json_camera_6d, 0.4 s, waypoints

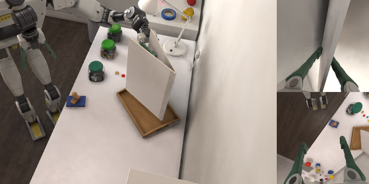R -455 -143 1280, -7 59 80, 84 -41 37, 124. L 93 -182 1412, 34 78 -52, 94 -23 26, 4. Camera 1421, 7 -59 -81
{"right": {"position": [-0.455, -0.143, 1.280], "rotation": [-0.544, -0.697, 0.466, 0.836, -0.407, 0.367], "gripper": 0.124}, "left": {"position": [0.093, -0.182, 1.412], "rotation": [-0.082, 0.579, 0.811, 0.938, -0.231, 0.259], "gripper": 0.004}}

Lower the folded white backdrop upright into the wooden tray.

{"right": {"position": [-0.455, -0.143, 1.280], "rotation": [-0.544, -0.697, 0.466, 0.836, -0.407, 0.367], "gripper": 0.124}, "left": {"position": [0.082, -0.156, 1.444], "rotation": [-0.083, 0.583, 0.808, 0.936, -0.233, 0.264], "gripper": 0.000}}
